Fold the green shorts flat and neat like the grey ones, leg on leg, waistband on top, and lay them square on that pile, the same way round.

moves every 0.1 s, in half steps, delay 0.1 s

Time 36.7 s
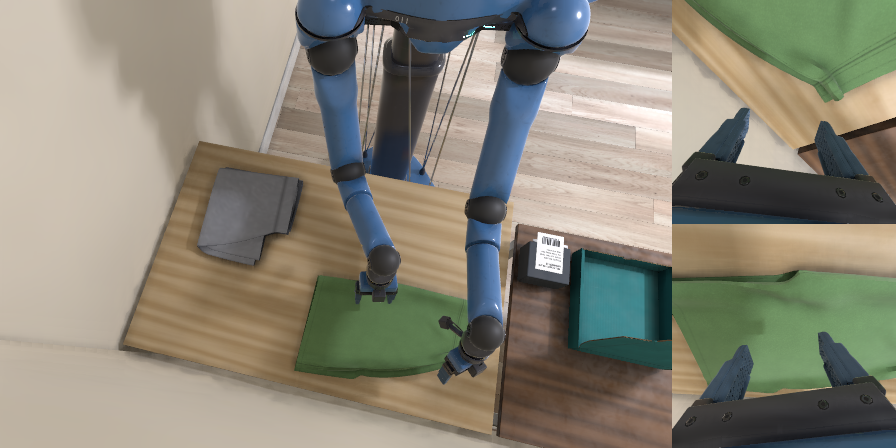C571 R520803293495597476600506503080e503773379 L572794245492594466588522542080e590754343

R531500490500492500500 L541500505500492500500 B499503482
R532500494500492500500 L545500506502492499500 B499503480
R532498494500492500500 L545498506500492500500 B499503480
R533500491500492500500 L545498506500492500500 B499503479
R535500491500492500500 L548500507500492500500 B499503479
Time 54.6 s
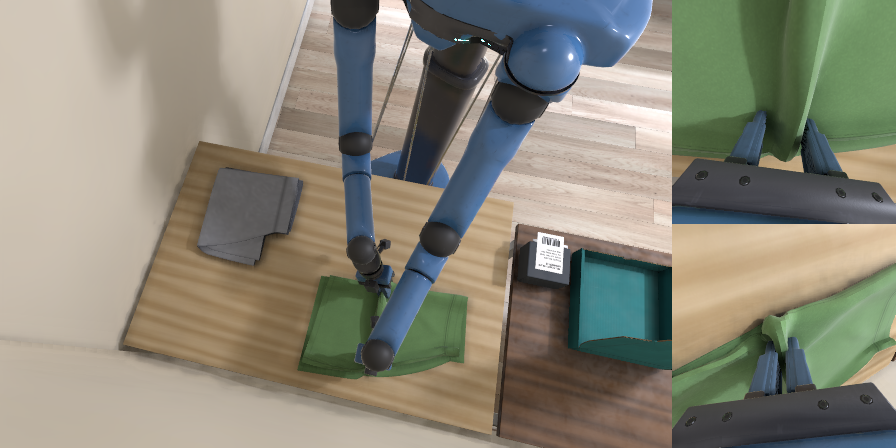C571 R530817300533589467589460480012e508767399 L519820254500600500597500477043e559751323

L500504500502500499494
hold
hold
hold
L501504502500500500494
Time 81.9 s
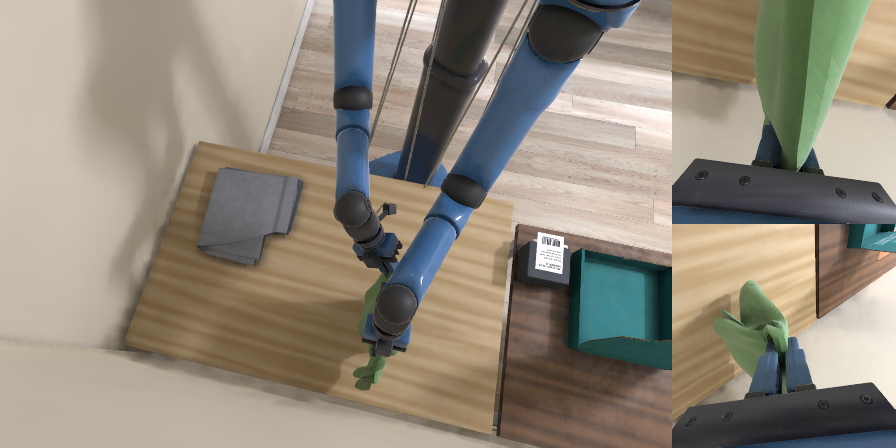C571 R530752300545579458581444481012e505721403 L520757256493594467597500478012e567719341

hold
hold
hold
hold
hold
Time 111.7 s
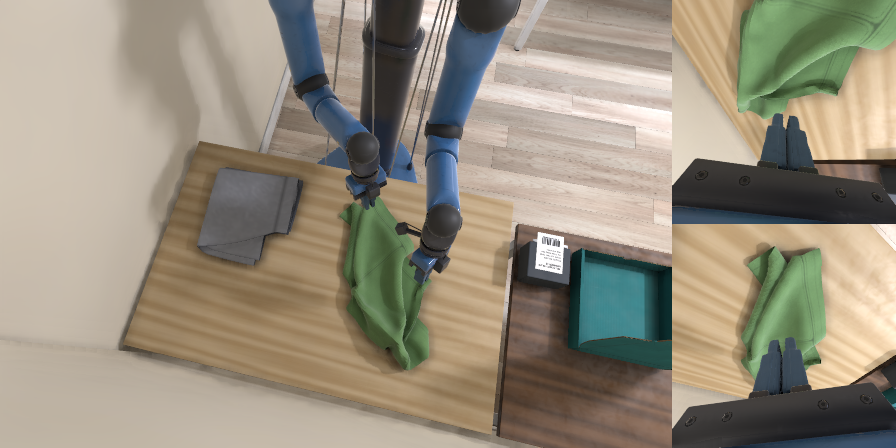C571 R517773356510597480588501547007e477746432 L550774303492593464571530564006e566747397

R510490554506504500500 L498488533499498503500
R509492544506504500500 L498492527499498503500
R505496524 L500496515
hold
L500500500
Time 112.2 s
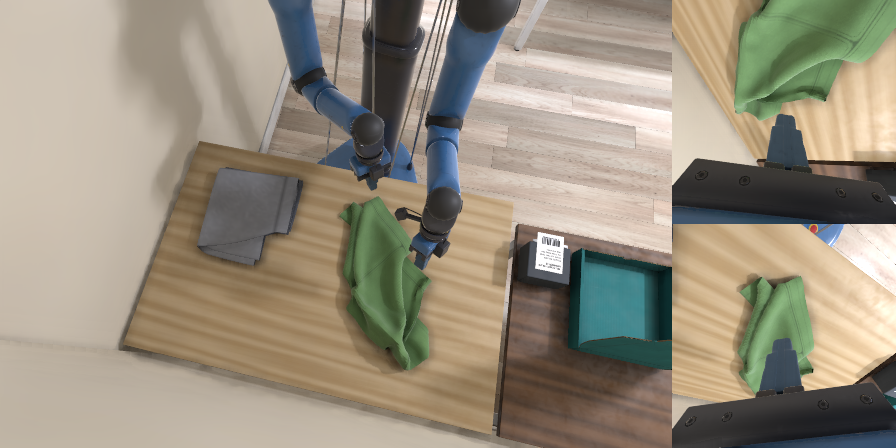C571 R519771367510598483589499545000e475747438 L549771310491593463569532565000e567748404

hold
R500498500
hold
hold
R499500498 L497500499
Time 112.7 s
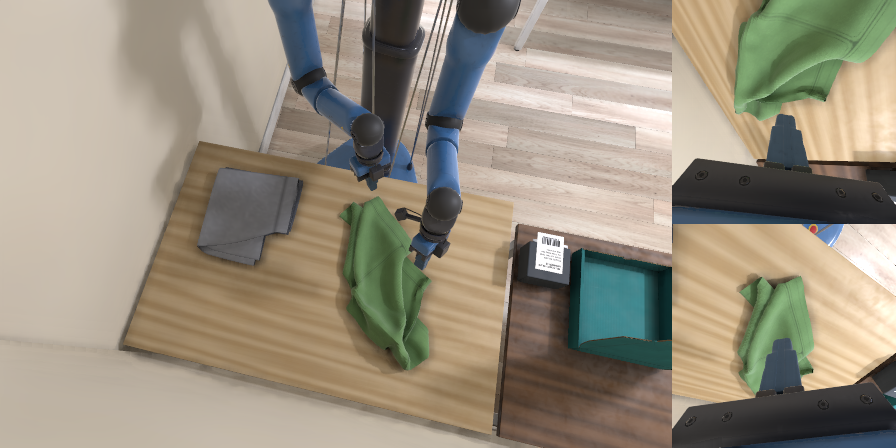C571 R519771367510598483589499545000e475747438 L549771310491593463569532565000e567748404

R497500497 L496500495 B498501501
R494500496 L493500494 B497502501
R492500497 L492498497 B496502501
R492500497 L491498495 B496502501
R489500494 L489500494 B495503502
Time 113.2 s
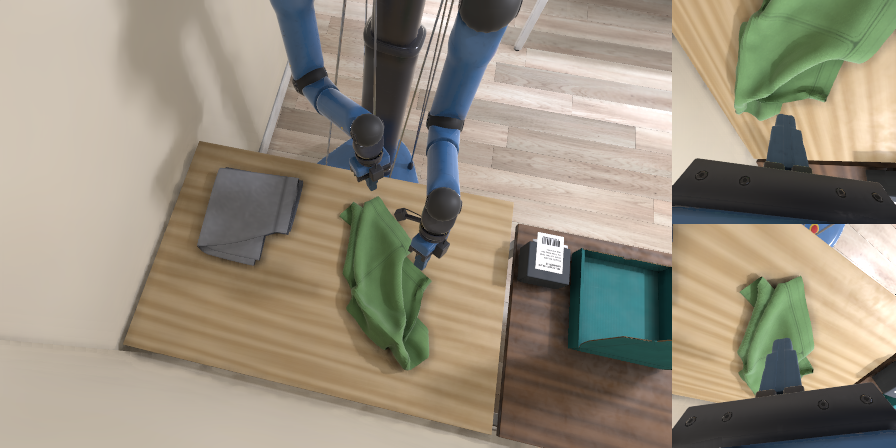C571 R519771367510598483589499545000e476747439 L549771310491593463569532565000e568748404

R486500492 L486500491500502500500 B494503502
R487498490500502500500 L483500490 B494504502
R486498491 L481498490 B493504503
R482500488 L482498488 B492505503
R480500488500502500500 L480500487500502500500 B491505503
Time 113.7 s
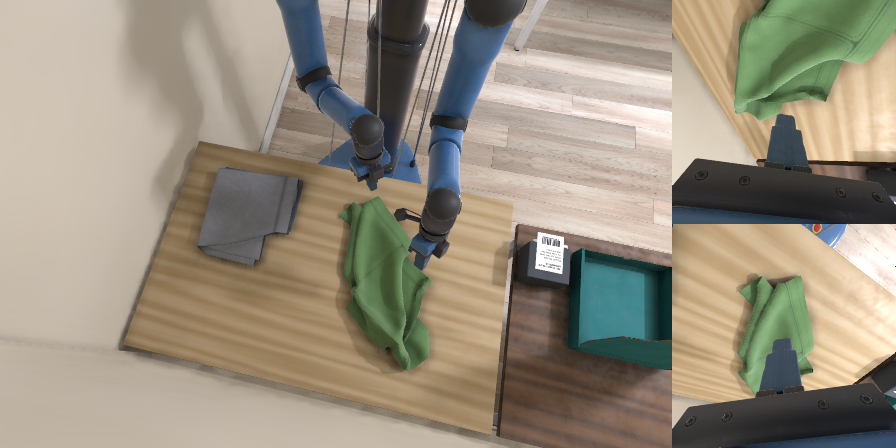C571 R519771367510598484589498545000e479747440 L549771310492593464569532565000e570748404

R480498488 L477500485 B491505503
R480500487 L475498486 B490505503
R477500485 L473498485500502500500 B489506504
R474500484500502500500 L472500483 B489507504
R474498484 L473498481 B489507504
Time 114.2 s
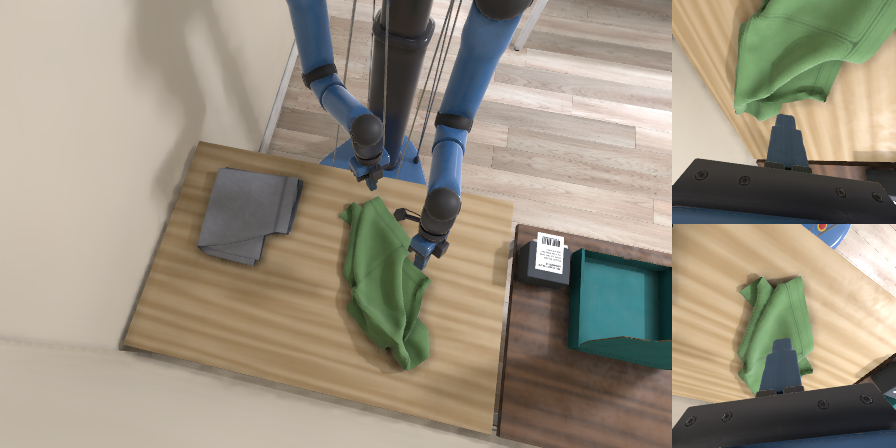C571 R519771367510598484589498546000e483747442 L549771310492593464569532565000e573747403

R474498482498502501500 L471500481500502500500 B488507504
R473500481 L469500480 B487507505
R471500481500502500500 L467498481498502501500 B487507505
R471498481500504500500 L467498481498502501500 B486507504
R471498481 L467498481500502500500 B486508504
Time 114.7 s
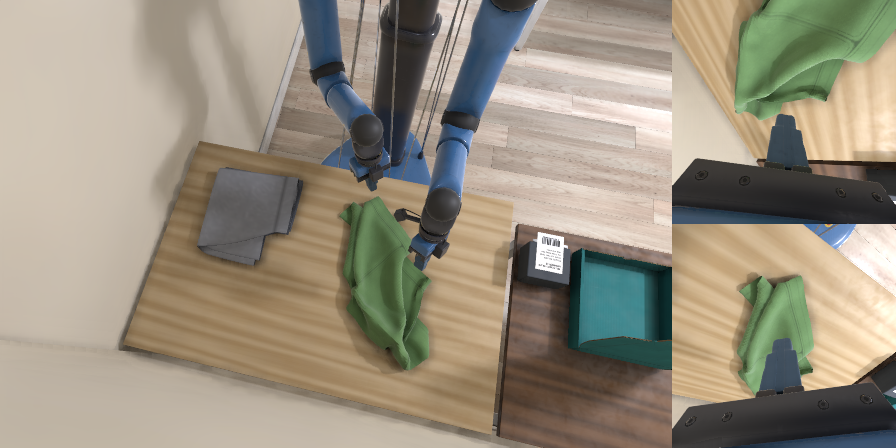C571 R519771366511598483589498545000e488747445 L549771310492593463569532565000e577745403

R469500482 L466498479500502500500 B486508505
R469500480501502502500 L467500476501502502500 B486508505
R468500478 L465500477501502502500 B485508505
R468500478500502500500 L463498478500502500500 B485508505
R469500480 L463498478 B485508505
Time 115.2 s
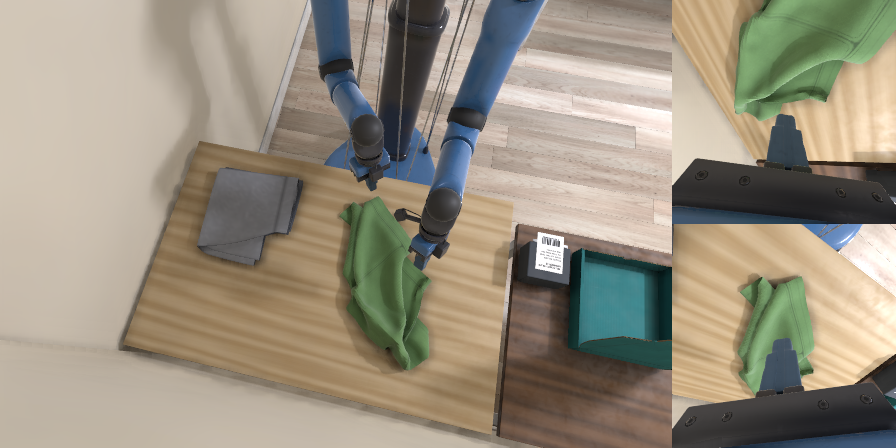C571 R519771367510598484589498545000e494746447 L549771310491593464569532565000e580742402

R469498482498502501500 L463498478498504501500 B486509505
R469498480 L463500478 B485509506
R468500478500504500500 L465500477500502500500 B485508506
R468500478 L465498477500502500500 B485508505
R469498480500502500500 L463498478 B486508505
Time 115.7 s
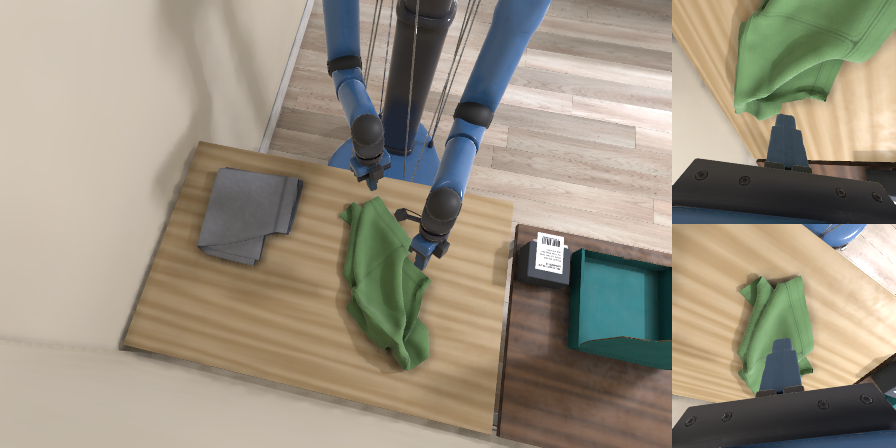C571 R519771367510598483589498545000e500746449 L549771310492593463569532565000e584739403

R469500482 L463498478500502500500 B486508505
R469500482500502500500 L466498479 B486508505
R469498480 L469500480500502500500 B486508504
R471498481501502502500 L469500480 B487507504
R474500482 L469498480498502501500 B487507505
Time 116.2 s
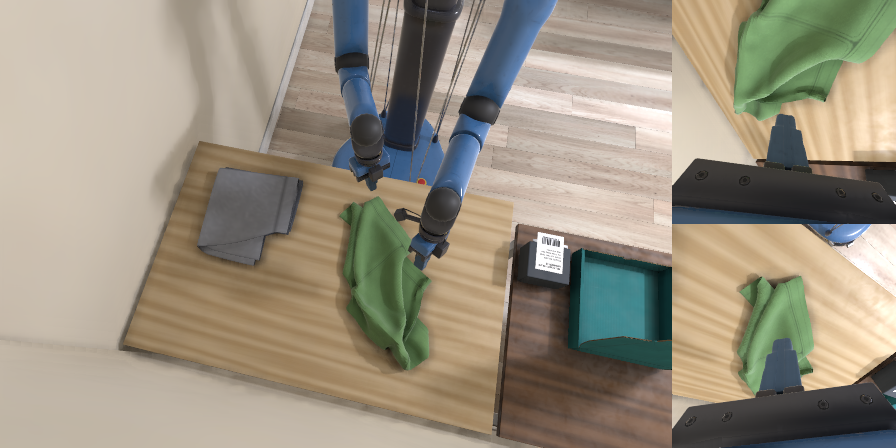C571 R519771367510598484589498545000e505745450 L549771310492593464569532565000e586734403

R472500483498502501500 L469498480 B487507505
R474500482 L469498482500502500500 B488507504
R476500484500502500500 L472498483 B489507504
R477500485 L474500482500502500500 B489506504
R477498485500502500500 L474500484 B490506503
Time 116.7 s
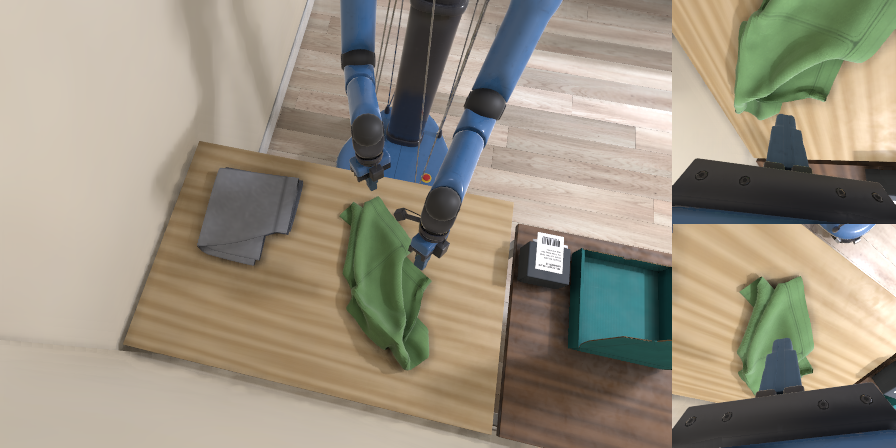C571 R519772367510598484589498545000e510743451 L549771310492593463569532565000e588729403

R477498485 L475498486501502502500 B490505503
R480500487 L478498487 B491505503
R481500490500502500500 L480498487500502500500 B491505503
R483498490 L480500488 B492505503
R486500491 L483500490 B493504503
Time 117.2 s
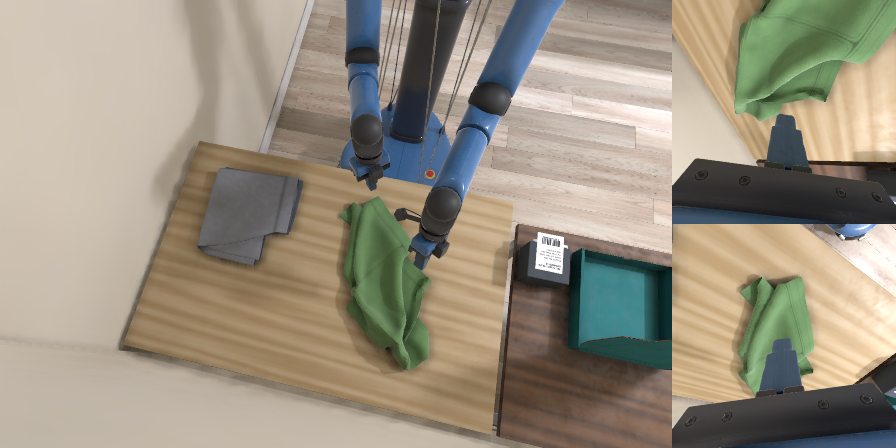C571 R519771367510598484589498545000e513742451 L549771310491593464569532565000e589724403

R488500492 L486500491 B494503502
R488500492 L486498491498502501500 B495503502
R489500494500502500500 L489500494 B496503502
R491500495 L491500495 B496502501
R494498496 L492498497 B496501501
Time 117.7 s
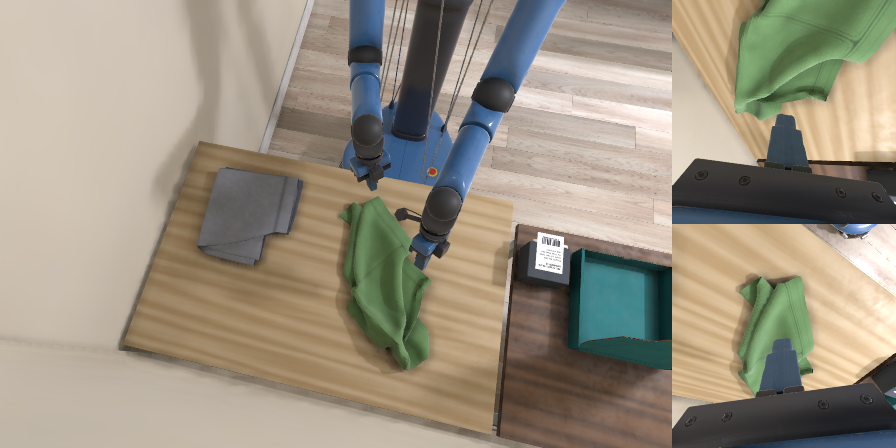C571 R519772367510598484589498545000e515741451 L549771310491593463569532565000e590720403

R495498498 L495498498 B498501501
L496500500
L497500499
R499500498
hold
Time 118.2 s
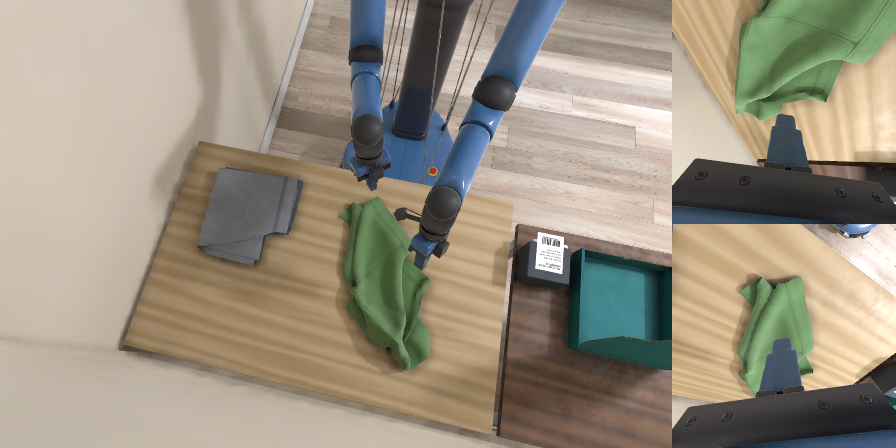C571 R519771367510598484589498545000e515741451 L549771310491593463569532565000e590719403

hold
hold
R501502502 L501502502
R500512500e500512500 L500512500e500512500
R500526500e500528500 L500526500e500528500
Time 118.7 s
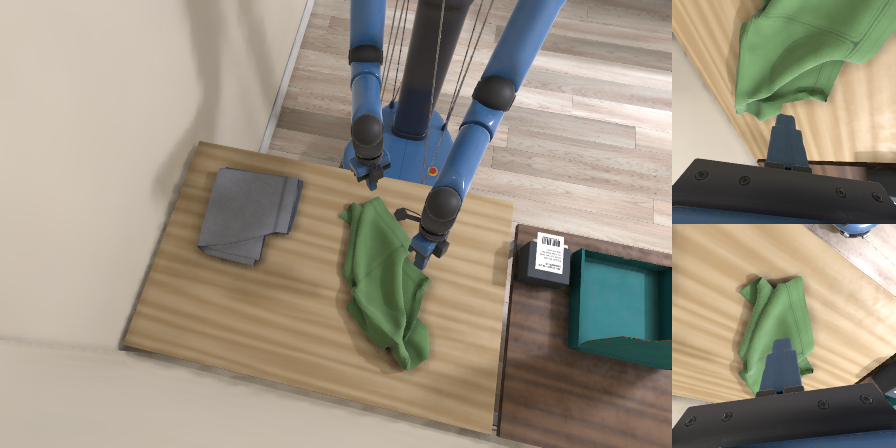C571 R519772367510598484589498545000e515741451 L549772310491593463569532565000e590719403

R500538500e500538500 L500538500e500538500
R500546500e501540502 L500546500e500540500
R500550500e499540503 L500550500e500540500
R500544500e501540502 L500544500e500540500
R500538500e500540500 L500538500e500540500
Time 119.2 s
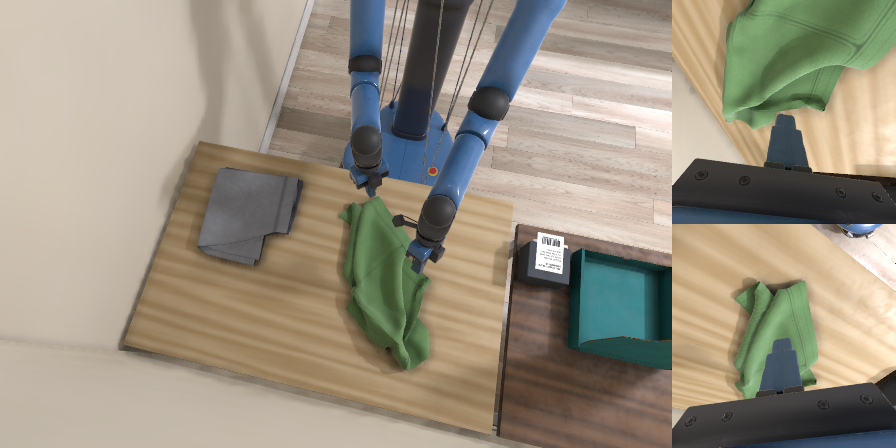C571 R519784367510598484589498545000e515751452 L549784310491593463569532565000e590728403

R500536500e500540500 L500536500e500540500
R500538500e500540500 L500538500e500540500
R500538500e500540500 L500538500e500540500
R500540500e500540500 L501540502e500542500
R500540500e500540500 L501540502e500540500
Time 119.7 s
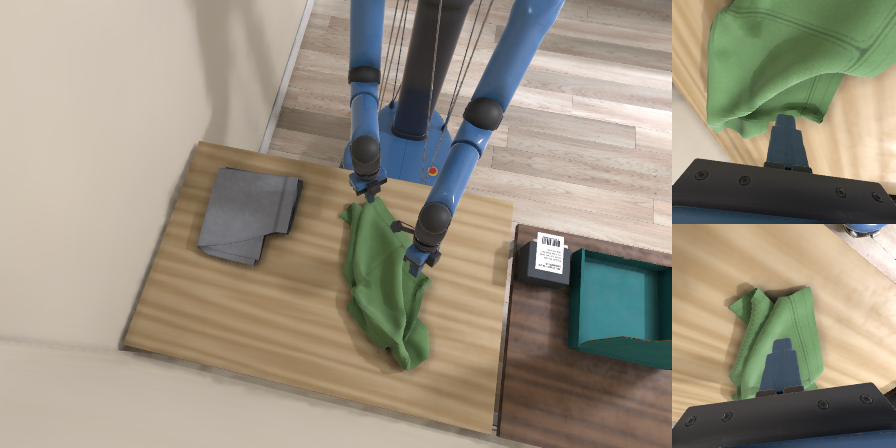C571 R519795367510598484589498545000e515762452 L549795310491593463569532565000e590739403

R501538502e500540500 L500538500e500540500
R501536502e500540500 L500536500e500540500
R500534500e499540498 L500534500e500540500
R500526500e500538496 L500528500e500540500
R500514500e499524498 L500514500e500524500
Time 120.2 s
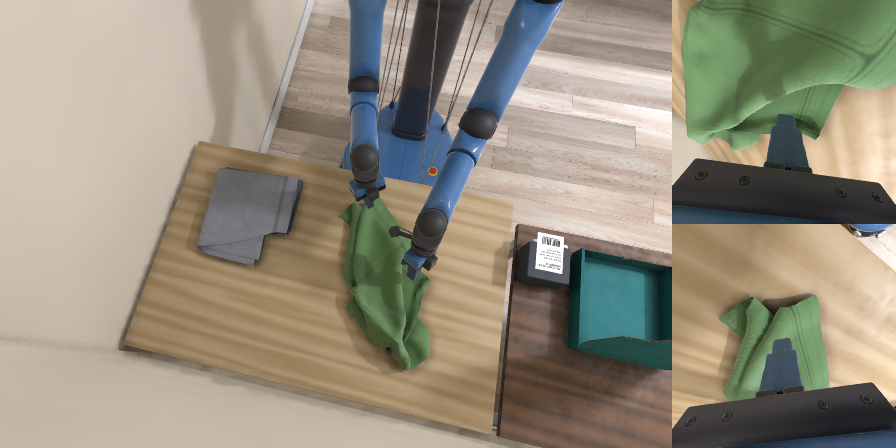C571 R519805367510598484589498545000e515773452 L549805310491593463569532565000e590751403

hold
hold
hold
hold
R501504502501500502500 L500504500
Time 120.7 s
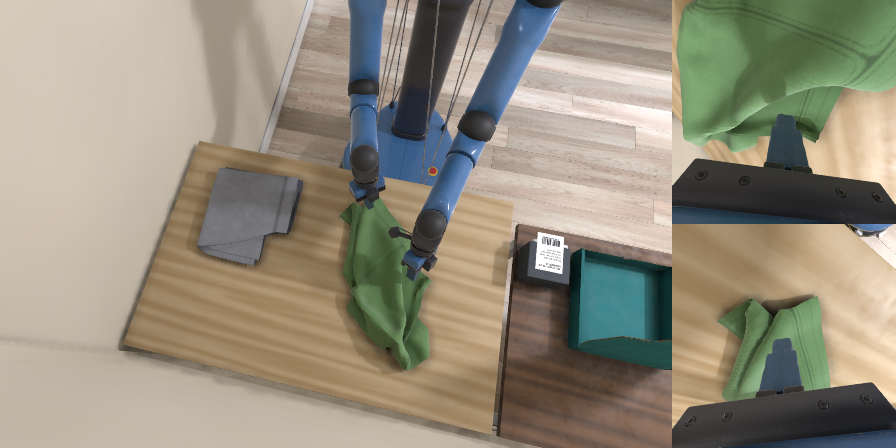C571 R519806367510598484589498545000e515776451 L549806310491593463569532565000e590754403

R509520505507496506500 L506518498504500499500
R519536510511492513500 L511532496506500498500
R523542510515490516500 L515540494506500498500
R521542511515490516500 L513540495506500500500
R512536508 L507534497504500500500
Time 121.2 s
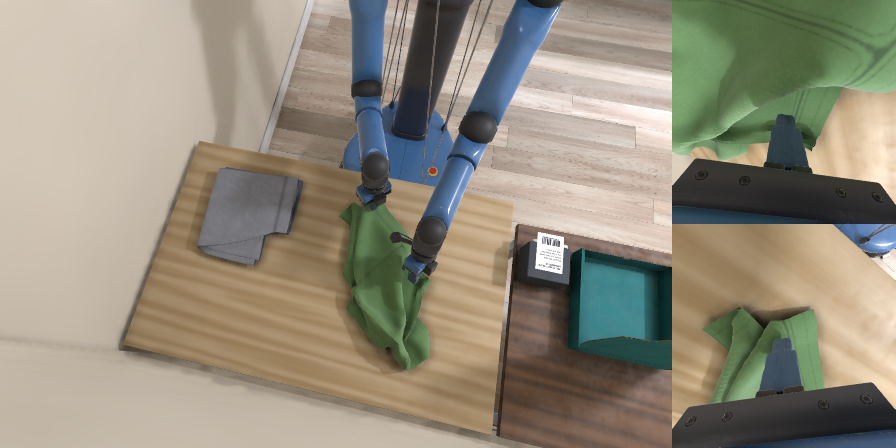C571 R523814369501600493586502550000e517776450 L551814309493594467569529566000e590751401

R503528503 L504526499
R498522501 L501520502
R500514500 L499514503
R500508500
L500504500
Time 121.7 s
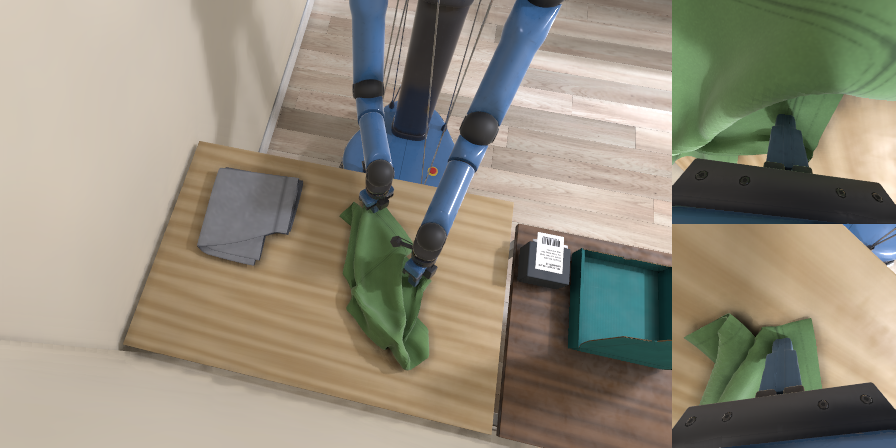C571 R524820369499600495586503552000e518776450 L552819309492594468569528566000e590749399

hold
hold
R498504505501496502500 L508504510502498499500
R495504509501494502500 L517504521504496500500
R491504510502492499500 L524504527504494500500
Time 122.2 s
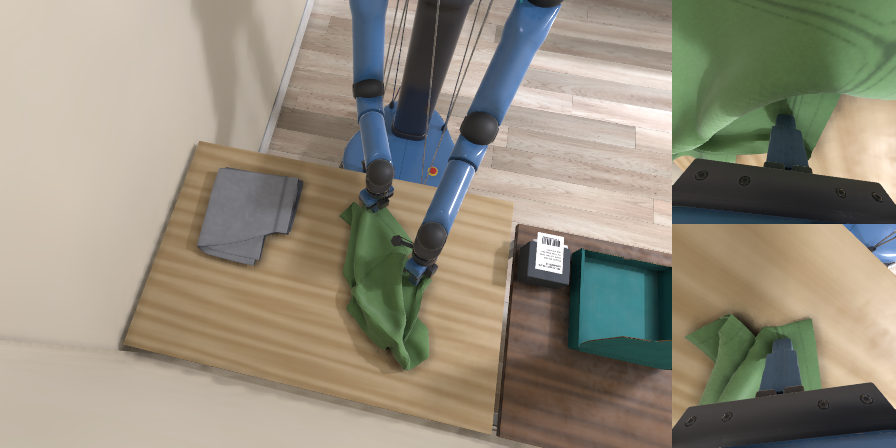C571 R523820369498600494585504553000e518776451 L553819310493595469569528567000e591750399

R490504513502490499500 L524504529504494500500
R488504513501490502500 L525504531504494500500
R488504513501490502500 L528504532504492500500
R489504515502490499500 L529504536504492500500
R489504515502488499500 L528504538507492502500
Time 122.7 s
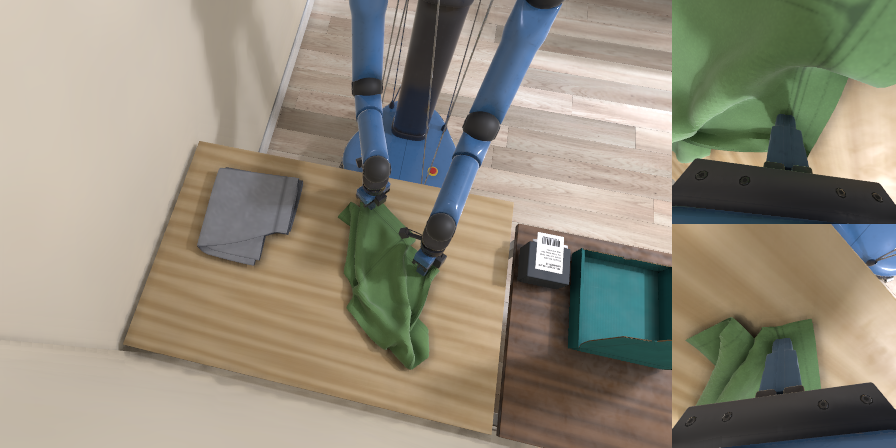C571 R521820372499600494579504561000e518777453 L560819318493596471564526572000e596760407

R487504516501486502500 L529504540507490502500
R488504518501486502500 L529504542506490500500
R488504518501486502500 L528504545506490500500
R490504517503486501500 L526504545507490502500
R490504519503486501500 L525504546507490502500
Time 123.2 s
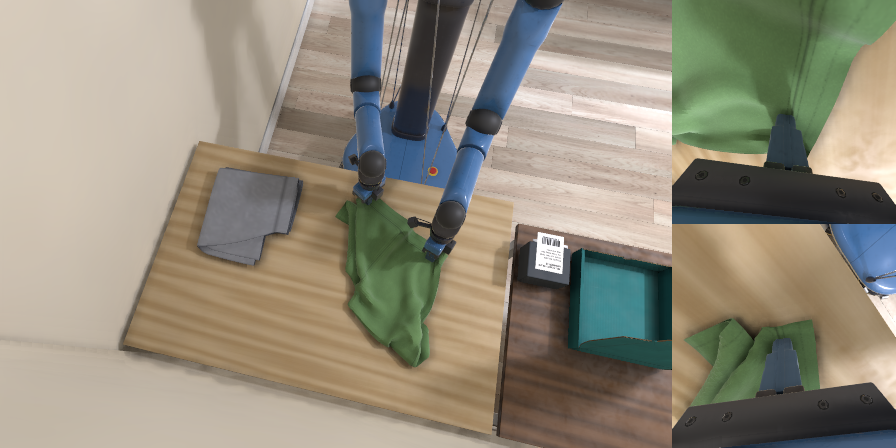C571 R518820376499600494571505570000e517778457 L567820329494597476557523579000e601768416

R490504519501486502500 L525504546506490500500
R488504520501484502500 L521504548506490500500
R490504519502484499500 L520504550506490500500
R490504519502484499500 L518504551506490500500
R491504521501484502500 L518504551507490502500
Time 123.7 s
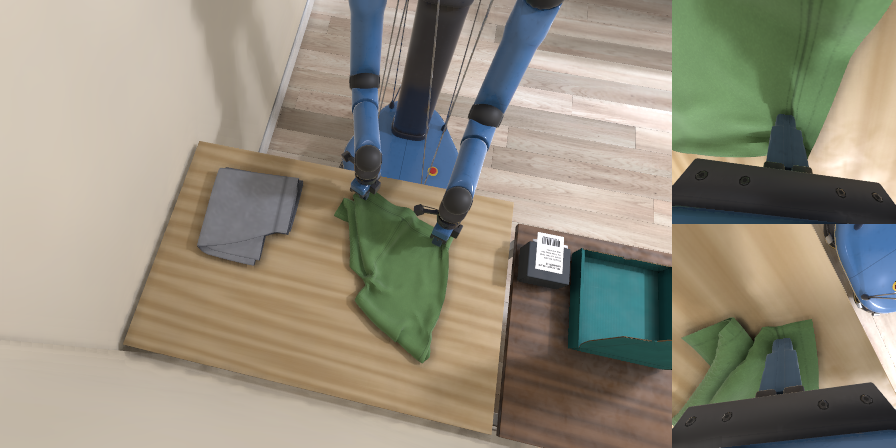C571 R516820381499600494560505580000e516780461 L573820342495598480549520585000e605774425

R493504520501484502500 L518504551509490501500
R493502520501484502500 L518504551508490499500
R493504520501486502500 L517504549506490500500
R492504518501486502500 L515504550506490500500
R494502517501484502500 L515504548506490500500
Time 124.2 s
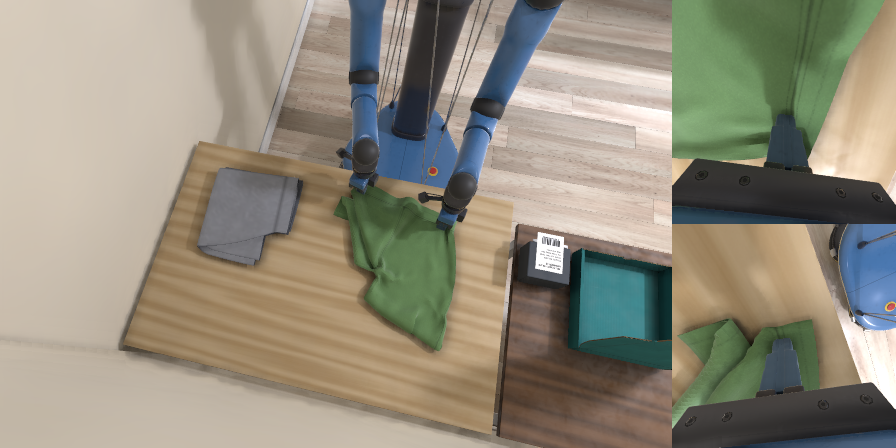C571 R514820385498600494548506588000e515781466 L577820355496599485540516590000e609778435

R495502519500484500500 L514504546506490500500
R494502517500486500500 L513504544506490500500
R496502517501488502500 L513504544506492500500
R498502516501488502500 L512504542504492500500
R497502514501488502500 L509504539504492500500
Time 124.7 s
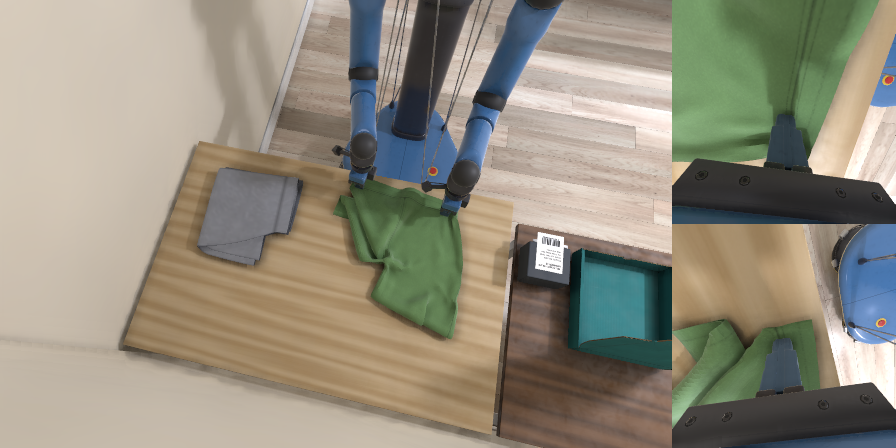C571 R512820390498600493535507593000e515782471 L581820366497599489532512594000e612781443

R497502514500488500500 L508504536506494498500
R496502512500490500500 L508504531506494498500
R497502508 L506504521
hold
hold
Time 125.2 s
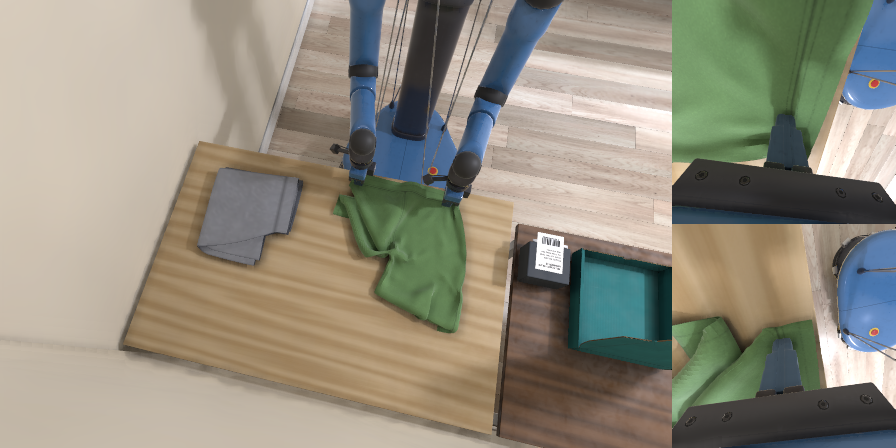C571 R512820392499600493528507596000e515782474 L582820373498600491528509596000e615782449

hold
R501502508502498499500 L502504510502498499500
R503502514 L505504517503496501500
R503502518503498501500 L507504523504496500500
R504502520504498500500 L508504525504496499500
R504502520504498499500 L508504527504494499500
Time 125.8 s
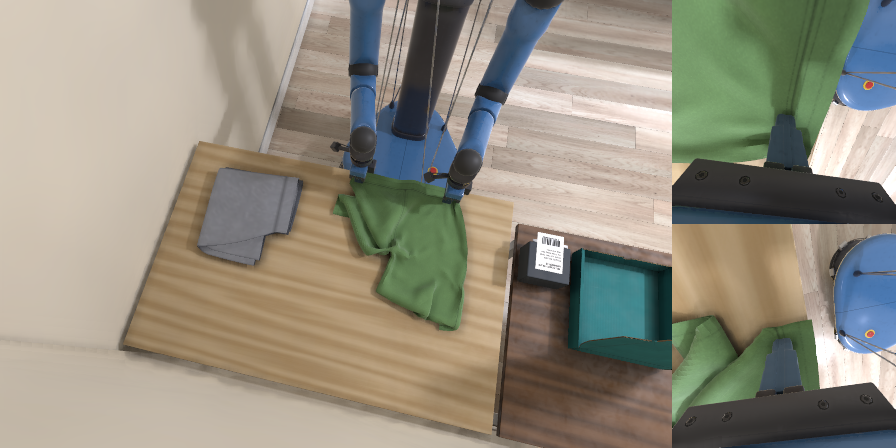C571 R512820395498600494526506596000e515783475 L583820377498600493525507597000e615782451

R502502523504498499500 L508504527506494498500
R502502523 L507504528506496500500
R504502520502498499500 L507502528504496500500
R504502520504498499500 L508502525504496499500
R503500518502498499500 L505500519502496499500
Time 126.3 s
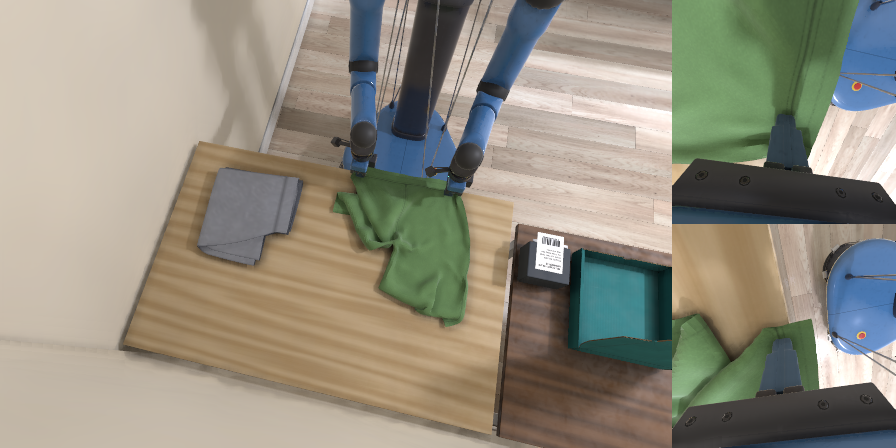C571 R513820400499600496525504597000e515783479 L585820383499600496521504598000e617783455

R502486510494498502500 L504486511494496502500
R502468506484500504515 L503468507484500504515
R502454510476498505500 L504454511476502505500
R502448516472496507521 L507450517472502505521
R501464519474498506500 L505464519474502506500
